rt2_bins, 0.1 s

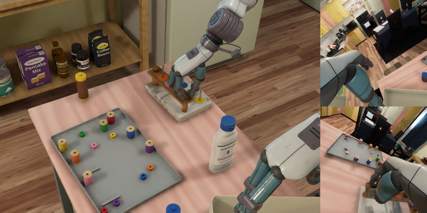R 478 -451 995, 1 1 -100, 98 -22 1, 9, tips 26 43 152, 33 71 153, 7 74 154. L 687 158 1330, 0 0 -100, -100 0 0, 119, tips 22 14 152, 30 -130 154, 6 -130 154. Base. Camera 1052 411 1886, -35 -64 -68, -88 47 2

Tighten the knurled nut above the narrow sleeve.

0 129 128 128 128 128 128 231 128 127 129 128 128 128 128 128 128 128 128 128 128 128 128 0 128 128 128 128 128 128 128 128 128 128 128 128
